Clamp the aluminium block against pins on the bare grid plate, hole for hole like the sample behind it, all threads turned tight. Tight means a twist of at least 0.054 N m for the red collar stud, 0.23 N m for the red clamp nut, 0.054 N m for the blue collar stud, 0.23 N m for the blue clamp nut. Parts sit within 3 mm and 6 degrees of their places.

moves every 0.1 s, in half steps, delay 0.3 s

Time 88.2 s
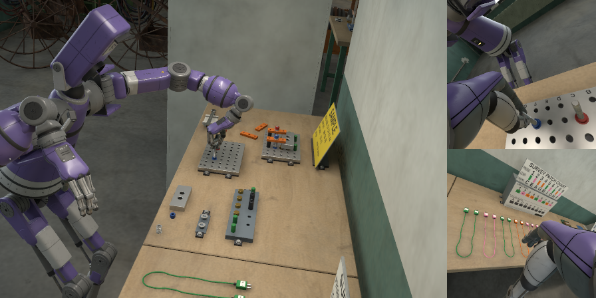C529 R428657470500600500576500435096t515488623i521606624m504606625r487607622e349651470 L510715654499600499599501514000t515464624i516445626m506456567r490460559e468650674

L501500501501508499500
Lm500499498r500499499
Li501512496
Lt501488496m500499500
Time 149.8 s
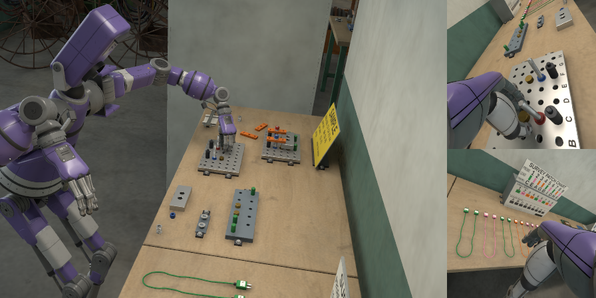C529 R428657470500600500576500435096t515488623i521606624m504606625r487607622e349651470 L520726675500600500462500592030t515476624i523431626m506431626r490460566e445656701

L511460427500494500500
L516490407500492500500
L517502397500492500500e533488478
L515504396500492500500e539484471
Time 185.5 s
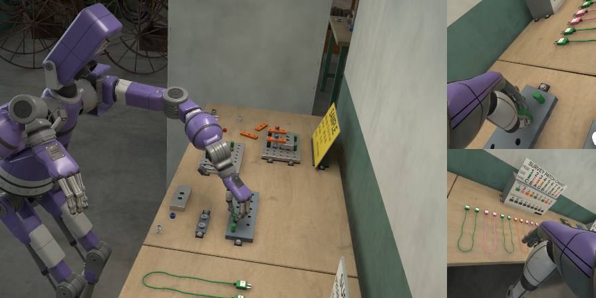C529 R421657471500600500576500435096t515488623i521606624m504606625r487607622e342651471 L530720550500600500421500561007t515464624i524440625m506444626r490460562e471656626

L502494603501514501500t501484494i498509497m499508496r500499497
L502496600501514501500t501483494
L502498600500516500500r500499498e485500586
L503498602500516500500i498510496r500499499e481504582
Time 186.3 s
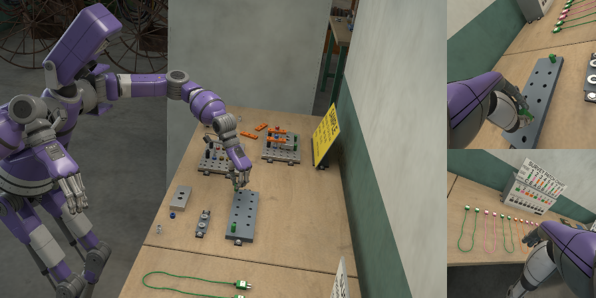C529 R421657471500600500576500435096t515488623i521606624m504606625r487607622e342651471 L531716588501600500435501576006t516463624i524440625m505445625r490458557e469654660

L502498600500514500500
L503496599500514500500
L503498602500516500500e478504537
L503498602500516500500e476500533
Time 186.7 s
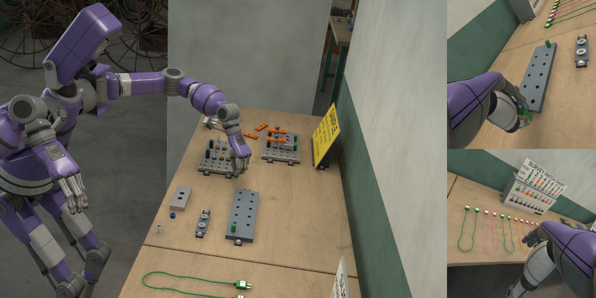C529 R421657471500600500576500435096t515488623i521606624m504606625r487607622e342651471 L532715613500600500445500584006t515463624i524440625m505445625r490457556e461657677

L503498599500516500500
L502496600501516501500
L501502595503514500500
L503516566501510499500t500484494m501506497
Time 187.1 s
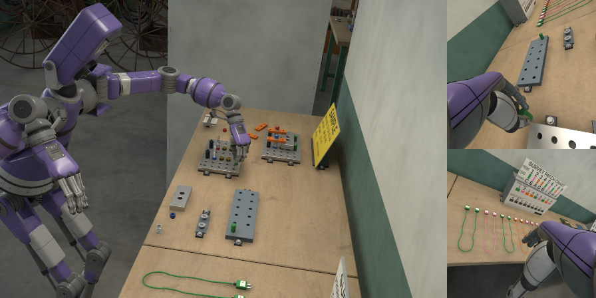C529 R421657471500600500576500435096t515488623i521606624m504606625r487607622e342651471 L532715636500600499455501589006t515463624i524440625m505445625r490457556e456658684

L502530531
L501524511
hold
hold
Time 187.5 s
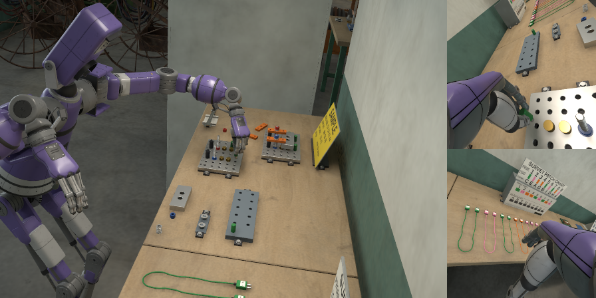C529 R421657471500600500576500435096t515488623i521606624m504606625r487607622e342651471 L533717650501600500462501593006t515464624i524440625m506445625r490457556e455660686

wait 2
L503506500
L504512501
L503514503
L501512501
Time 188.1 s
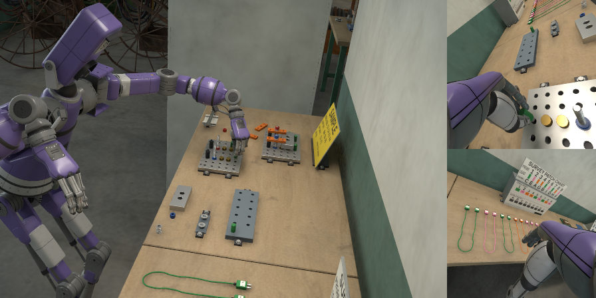C529 R421657471500600500576500435096t515488623i521606624m504606625r487607622e342651471 L533719651501600500462500593006t515464624i524440625m507444625r490457556e455661686

L500514500
L500516500
L500512500
Lt499484494i497511496
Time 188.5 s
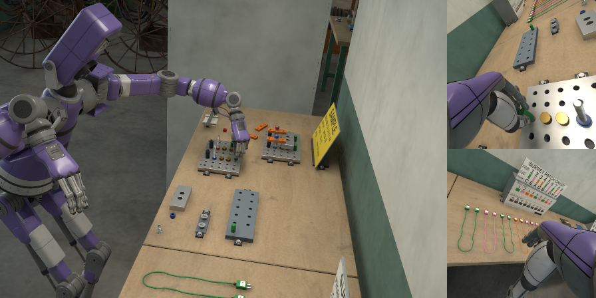C529 R421657471500600500576500435096t515488623i521606624m504606625r487607622e342651471 L533723651501600500462500592006t515464624i524440625m507444625r490457556e456663684

hold
hold
Lt500492497i499506498m500503499
Lt501500500i501500500m500500501
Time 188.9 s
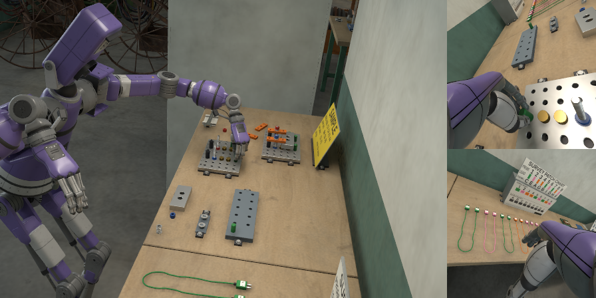C529 R421657471500600500576500435096t515488623i521606624m504606625r487607622e342651471 L533724651501600500462500593006t515464624i524441625m507445625r490457556e456663684

Lt500501500i500499500m500499500
Lt500501500i500498500m500498500
Lt500501500i500498500m500497500
Lt500502500i500498500m500497500
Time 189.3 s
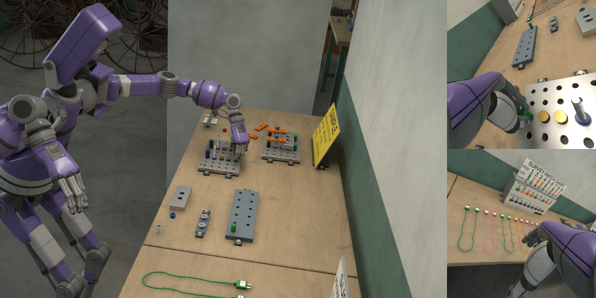C529 R421657471500600500576500435096t515488623i521606624m504606625r487607622e342651471 L533724651501600500462500592008t516465624i524440625m507444626r490457556e456663684

Lt500508500i500492500m500489500r500501504
Lr500501505
Li500496500r500501506
Lr500501506
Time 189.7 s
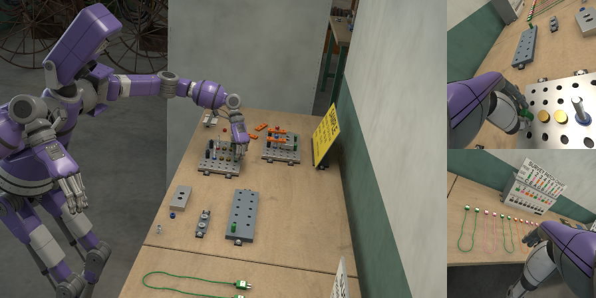C529 R421657471500600500576500435096t515488623i521606624m504606625r487607622e342651471 L533724651501600500462500592014t515468625i524437625m507441626r490457556e456663684

Lr500501505
hold
hold
hold
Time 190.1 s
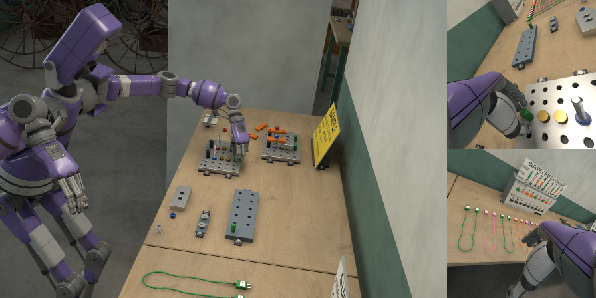C529 R421657471500600500576500435096t515488623i521606624m504606625r487607622e342651471 L533724651501600500462500592028t515474625i524431625m507432626r490459564e456663684

L499486499
L500462497
L500454473499496501500e499474504
L497468434500486503500e501474501
L497482404501480501500e504482496
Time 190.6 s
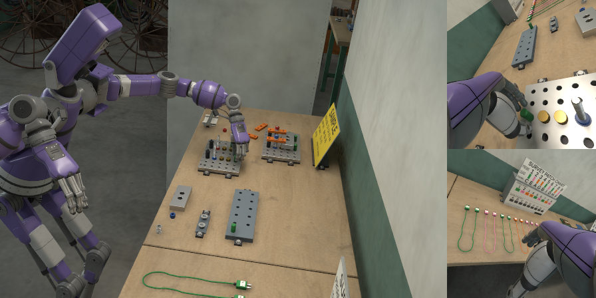C529 R421657471500600500576500435096t515488623i521606624m504606625r487607622e342651471 L533723651501600500462500593028t515474625i524431625m507431626r490460566e455663684

L496492393500478500500e512488487
L498496391499478499500e516488479
L496496390499478499500e521486470
L496494393500478500500
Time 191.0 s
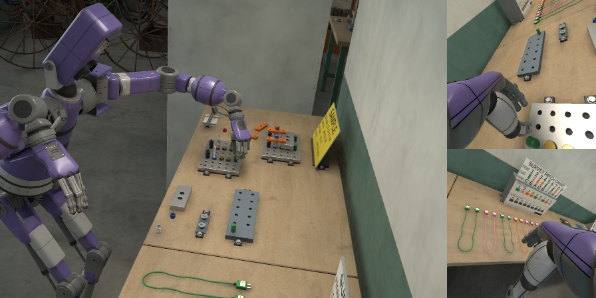C529 R421657471500600500576500435096t515488623i521606624m504606625r487607622e342651471 L533716638500600501454499589028t515474625i524431625m507431626r490460566e456658685

L496496393500478500500
L496498393500478500500
L496496390499476499500e530480436
L497496395497476500500e530478427
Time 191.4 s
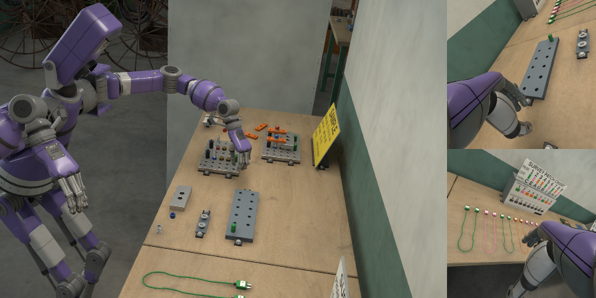C529 R421657471500600500576500435096t515488623i521606624m504606625r487607622e342651471 L532715614500600501440499580028t515474625i524431625m507431626r490460566e461655678

L496496393499478501500
L496496393500478500500
L495498391500476500500
L498496394499476499500
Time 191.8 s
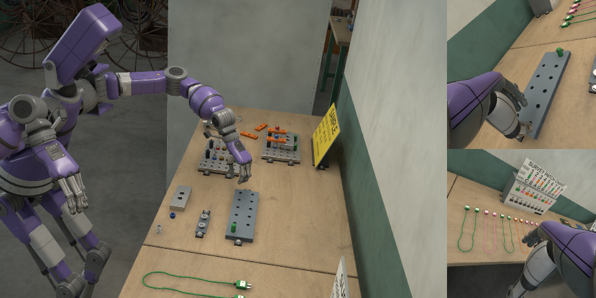C529 R421657471500600500576500435096t515488623i521606624m504606625r487607622e342650471 L531714588500600500426500567028t515474625i524431625m507431626r490460566e469651659

L496496390499478499500e508496392
L498496394500478500500e498496388
L496496393501478499500
L496506414501482499500
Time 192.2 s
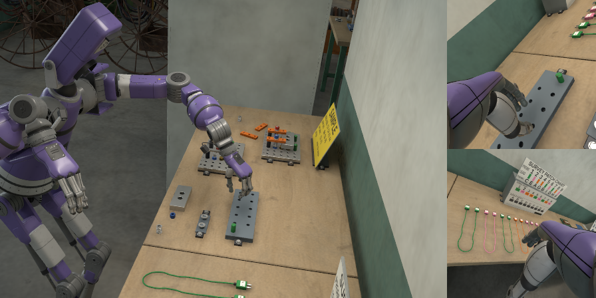C529 R421657471500600500576500435096t515488623i521606624m504606625r487607622e342650471 L531713566499600500416500555028t515474625i524431625m507431626r490460566e471650643

L497524446500488500500
L500528476
hold
L500502500499500499500
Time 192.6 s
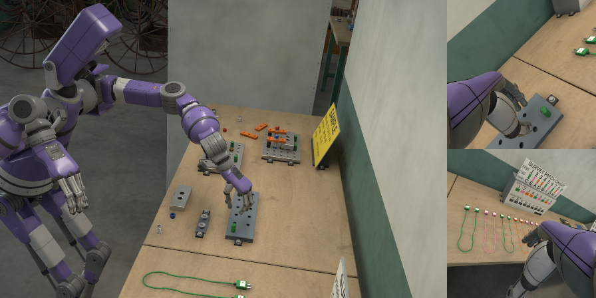C529 R421657471500600500576500435096t515488623i521606624m504606625r487607622e342651471 L530714543499600501408499540028t515474625i524431625m507431626r490460566e469653615

hold
hold
L498510490
L495520479
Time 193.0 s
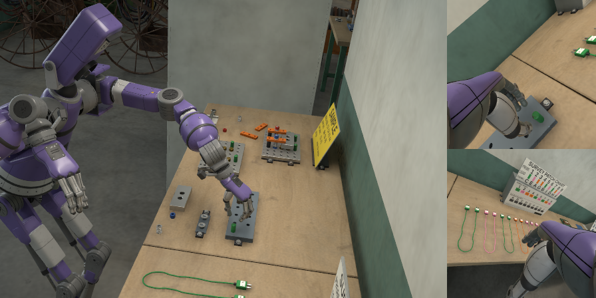C529 R421657471500600500576500435096t515488623i521606624m504606625r487607622e342651471 L530717541500600500408500539028t515474625i524431625m507431626r490460566e468654614

L495528482
L498530490
L500528497
L499518499
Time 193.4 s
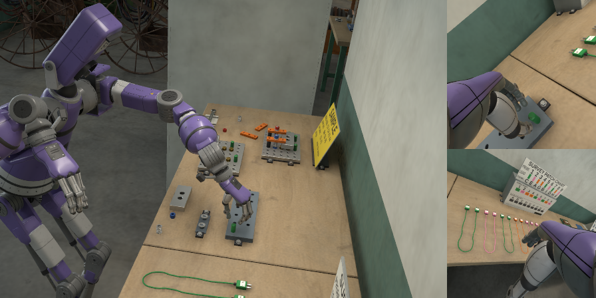C529 R421657471500600500576500435096t515488623i521606624m504606625r487607622e342651471 L529719539500600500408500539028t515474625i524431625m507431626r490460566e467656611

hold
L500504500
hold
L500500500
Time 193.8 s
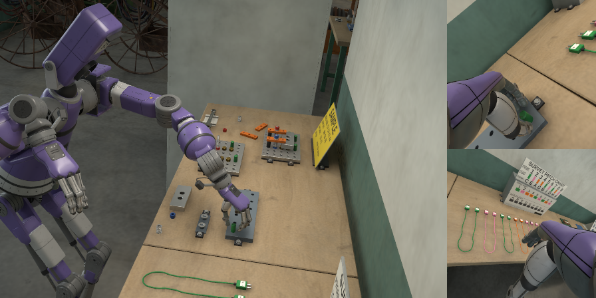C529 R421657471500600500576500435096t515488623i521606624m504606625r487607622e342651471 L529725537500600500408500539028t515474625i524431625m507431626r490460566e466660609

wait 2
Lt500494500i499504500m500506499
hold
Li500505500m500506500
Lt500495500i500505500m500505500
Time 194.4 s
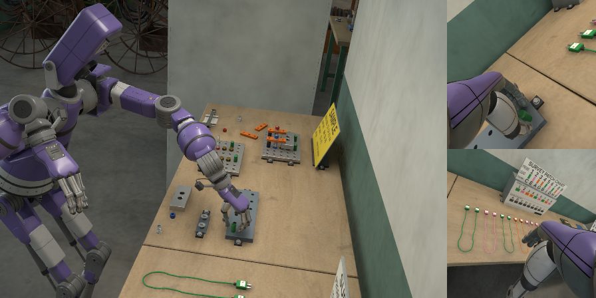C529 R421657471500600500576500435096t515488623i521606624m504606625r487607622e342651471 L529725537500600500408500539028t515474625i524431625m507431626r490460566e466660609

Lt500496500i500504500m500505500
Lt499495500i500505500m500505500
Lt499500500i500505500m500501500
Li500505500
